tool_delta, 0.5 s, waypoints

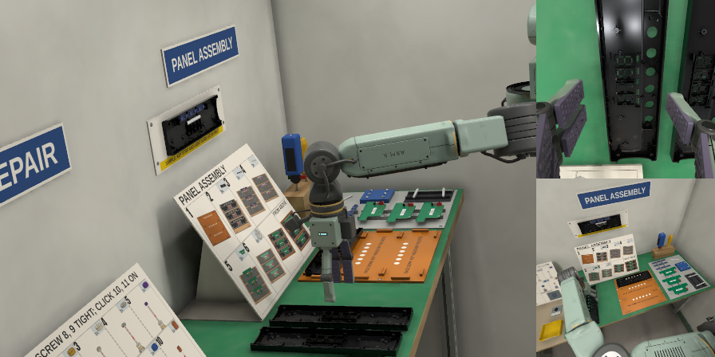R 50 626 1448, 0 100 0, -35 0 -94, 78. Base. Camera 694, -3 27 96, 99 13 0

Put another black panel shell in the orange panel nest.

R503507500500500497500 B500500500
